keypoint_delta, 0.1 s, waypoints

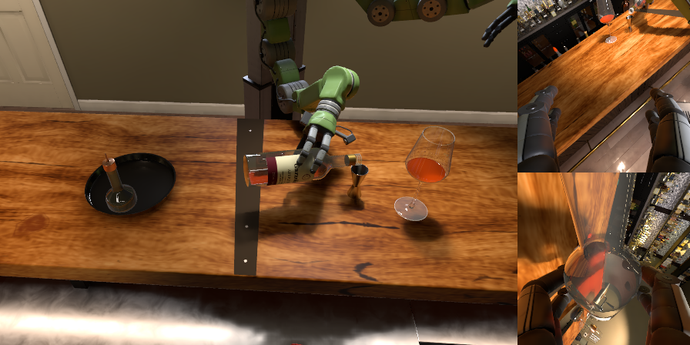R 99 629 691, -42 44 -79, 18 -81 -55, 57, tips 19 -39 146, 18 34 146, -18 40 146, -18 -42 147. L 750 506 1111, -39 60 -70, -72 28 64, 126, tips 18 74 147, 18 -74 147, -18 -74 147, -18 74 147. Camera 1851, -1 68 73, 100 1 0

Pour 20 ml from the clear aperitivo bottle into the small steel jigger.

R500499500503488492498511507t500531492i500460485m500457486r500544486 L500500501501499500501499500
